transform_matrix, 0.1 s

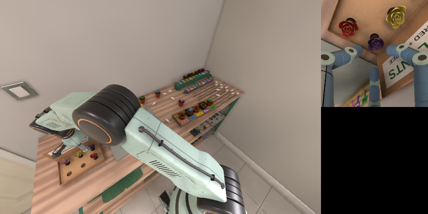R 489 370 961, 12 -4 -99, 98 16 11, 43, tips 0 -29 147, 26 15 147, -26 15 147. Base. Head -33 46. Camera 39 167 1534, 58 -38 -72, -55 -84 0
matrix: -0.153 0.981 0.116 0.489 0.986 0.159 -0.043 0.370 -0.061 0.108 -0.992 0.961; gripper: 0.043; thumb: 0.000 -0.029 0.147; index: 0.026 0.015 0.147; middle: -0.026 0.015 0.147
base: 0.000 0.000 0.000
head: -0.582 0.807

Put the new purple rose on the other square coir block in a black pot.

matrix: -0.154 0.981 0.119 0.489 0.987 0.159 -0.036 0.371 -0.054 0.112 -0.992 0.952; middle: -0.025 0.015 0.147
